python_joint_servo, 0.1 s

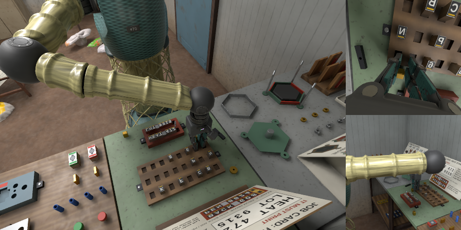R joints 93 10 70 91 93 70 -106, 702 160 886, 0 0 -100, 10 -99 0, 19. Torso joints 714. Base. Camera 1083 15 1529, -64 9 -76, 22 97 -6
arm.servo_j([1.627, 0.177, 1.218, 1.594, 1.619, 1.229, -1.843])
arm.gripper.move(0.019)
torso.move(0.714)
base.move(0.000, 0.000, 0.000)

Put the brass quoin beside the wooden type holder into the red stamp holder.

arm.servo_j([1.657, 0.190, 1.236, 1.613, 1.639, 1.252, -1.743])
arm.gripper.move(0.008)
